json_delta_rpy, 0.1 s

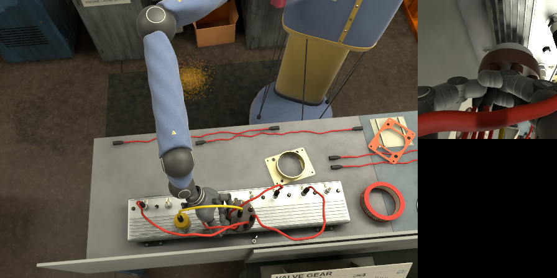R 982 -135 190, 4 57 -82, -97 -19 -17, 0, tips 0 -12 158, 15 -3 156, -15 17 162. Base. Camera 1197 -87 1350, -38 -17 -91, -35 94 -3

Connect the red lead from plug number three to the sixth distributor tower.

{"arm": {"position": {"x": 0.2, "y": 0.0, "z": -1.6}}}
